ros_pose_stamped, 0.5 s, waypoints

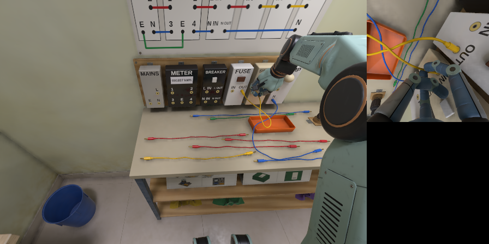R 627 -172 137, 40 0 -92, 92 -1 40, 16, tips 0 28 101, 8 -5 139, -8 -6 140. Base. Camera 74 205 535, 70 -4 -71, -6 -100 0
pose: {position: {x: 0.6270, y: -0.1720, z: 0.1370}, orientation: {x: 0.695, y: 0.689, z: 0.146, w: 0.144}}
gripper: {position: 0.0163}
thumb: {thumb_x: 0.0000, thumb_y: 0.0283, thumb_z: 0.1009}
index: {index_x: 0.0084, index_y: -0.0053, index_z: 0.1394}
middle: {middle_x: -0.0083, middle_y: -0.0060, middle_z: 0.1397}
base: {forward: 0.0000, left: 0.0000, turn_left: 0.000}

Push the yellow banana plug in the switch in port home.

pose: {position: {x: 0.6431, y: -0.1709, z: 0.1370}, orientation: {x: 0.692, y: 0.692, z: 0.148, w: 0.145}}
gripper: {position: 0.0039}
thumb: {thumb_x: 0.0000, thumb_y: 0.0283, thumb_z: 0.1008}
index: {index_x: -0.0075, index_y: -0.0020, index_z: 0.1323}
middle: {middle_x: 0.0078, middle_y: -0.0022, middle_z: 0.1326}
base: {forward: 0.0002, left: -0.0003, turn_left: 0.000}
